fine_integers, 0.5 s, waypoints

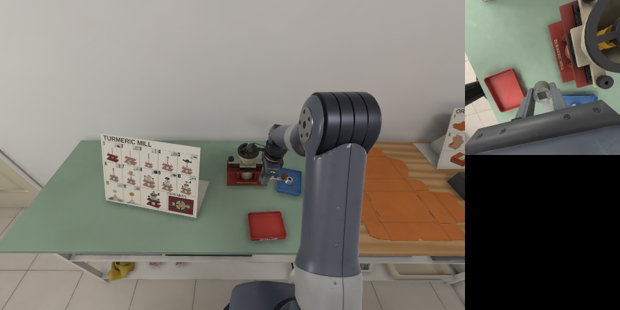R 534 89 137, -1 14 -99, 99 10 0, 31. Base. Camera 22 162 781, 70 7 -71, 11 -99 0
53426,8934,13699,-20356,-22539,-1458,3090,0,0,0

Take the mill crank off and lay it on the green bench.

50657,7208,3261,-19975,-22122,-2075,1662,2,11,-1
